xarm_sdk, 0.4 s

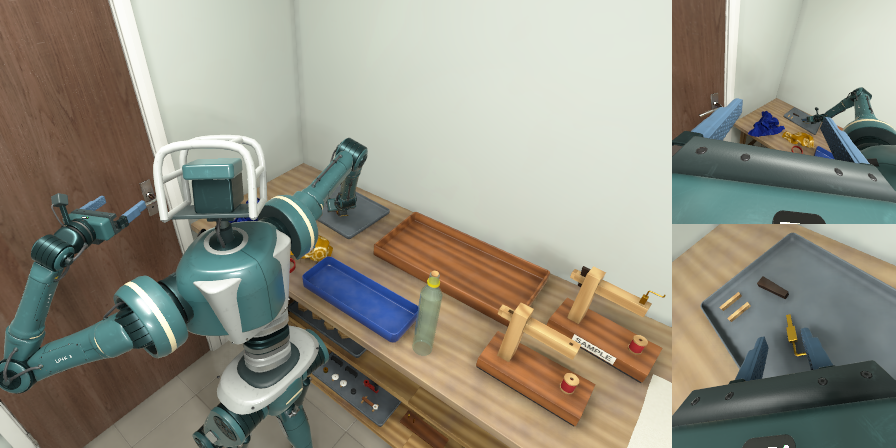R 305 -714 870, 60 -42 -69, -58 -81 -1, 48. L 303 103 1326, 41 -91 -7, -91 -41 6, 110. Base. Camera -690 435 1944, 52 -60 -61, -76 -65 -1
right.set_servo_cartesian([305.4, -714.5, 869.8, -179.2, -46.7, -36.2])
right.set_gripper_position(367)
left.set_servo_cartesian([303.1, 103.3, 1325.8, 138.2, -84.6, -24.1])
left.set_gripper_position(850)
base.move(0.0, 0.0, 0.0)

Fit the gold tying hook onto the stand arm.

right.set_servo_cartesian([308.9, -723.2, 861.0, -179.2, -46.7, -36.1])
right.set_gripper_position(213)
left.set_servo_cartesian([303.2, 103.1, 1325.6, 138.3, -84.7, -24.1])
